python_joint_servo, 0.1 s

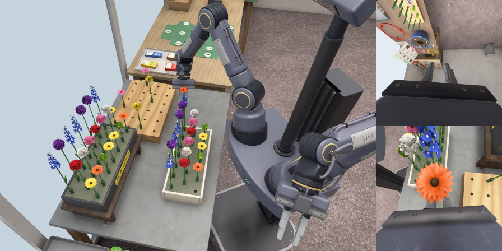R joints 55 25 -15 106 27 62 24, 258 -442 930, 23 56 -80, 93 -37 1, 13. L joints 13 -34 15 126 -49 57 58, 301 369 1234, 51 51 -69, -71 71 0, 26. Torso joints 576. Base. Camera 618 503 1914, -25 -61 -75, -93 37 1
right.servo_j([0.966, 0.434, -0.259, 1.847, 0.472, 1.086, 0.427])
right.gripper.move(0.013)
left.servo_j([0.222, -0.596, 0.261, 2.201, -0.863, 0.999, 1.004])
left.gripper.move(0.026)
torso.move(0.576)
base.move(0.000, 0.000, 0.000)

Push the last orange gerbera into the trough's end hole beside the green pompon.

right.servo_j([0.999, 0.375, -0.278, 2.020, 0.447, 1.006, 0.321])
right.gripper.move(0.012)
left.servo_j([0.221, -0.596, 0.260, 2.201, -0.862, 0.998, 1.003])
